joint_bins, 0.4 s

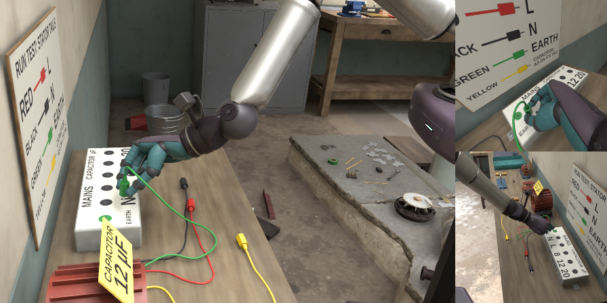R joints -2 66 26 86 36 -36 13, 712 223 103, 45 55 -71, 77 -63 0, 5, tips 12 33 125, 16 60 125, 7 45 63, -10 43 56, -22 42 51. Torso joints 759. Camera 491 869 509, 6 -90 -44, -99 -10 7

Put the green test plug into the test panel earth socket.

119 132 125 113 141 134 118 0 128 128 128 128 128 128 128 128 128 128 128 128 128 128 128 128
